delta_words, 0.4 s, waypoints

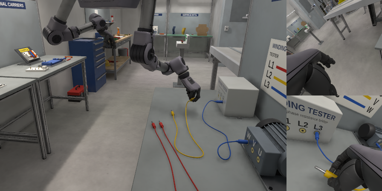R 294 439 1131, 3 98 17, 75 9 -66, 9, tips 15 35 123, 21 59 125, 5 59 125, -12 43 56, -28 40 51. L -248 207 1547, 0 100 0, -55 0 -84, 96, tips 15 12 123, 26 -105 124, 5 -106 125, -16 -106 122, -40 -102 103. Base. Camera 1371, 0 35 94, 100 -1 0

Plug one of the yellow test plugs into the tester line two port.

R right 43 up 10 away 41 tipaway 2 cw 32 tipleft 3 close 9t505536481i498479491m500482491r500500500l500499501 L right 0 tipaway 0 B500500500
